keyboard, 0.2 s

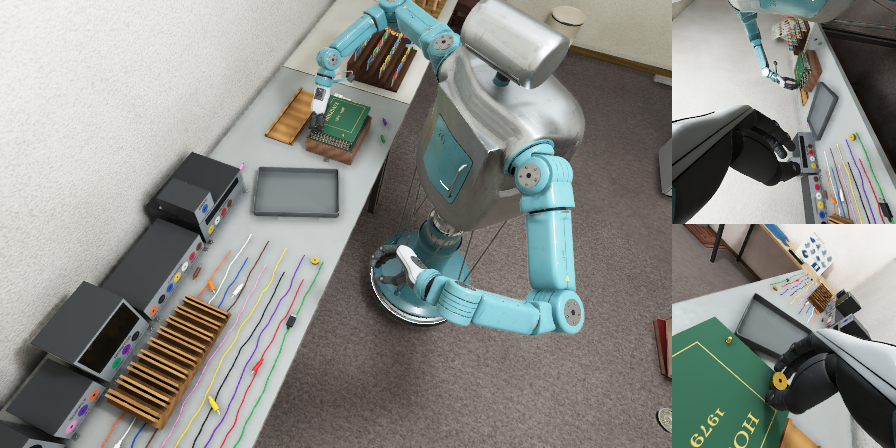R -3 981 1082, 1 100 1, -34 1 -94, 27, tips 15 26 125, 24 68 126, 6 67 125. L 139 809 415, -67 73 12, 5 21 -98, 15, tips 15 -32 125, 24 -62 125, 6 -62 126. Base. Camera 1110, 4 83 55, 100 -5 0

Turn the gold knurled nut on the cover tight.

R> a1 q20
